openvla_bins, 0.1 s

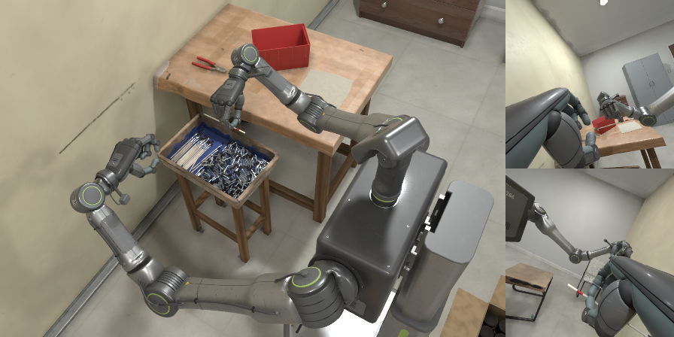R -68 -130 1544, 0 93 37, -50 31 -80, 0, tips 21 48 128, 22 64 130, 8 54 75, -12 51 67, -26 50 61. L -274 -39 1374, 59 -3 81, -11 99 12, 6, tips 21 -39 129, 21 -73 130, 7 -52 89, -12 -48 79, -26 -47 71. Camera 1601, -6 -60 -80

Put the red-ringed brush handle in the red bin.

122 136 111 121 126 127 0 128 128 128 128 128 128 128 128 128 128 128 128 128 128 128 129 124 127 128 129 128 13 128 128 128 128 128 128 128 128 128 128 128 128 128 128 128
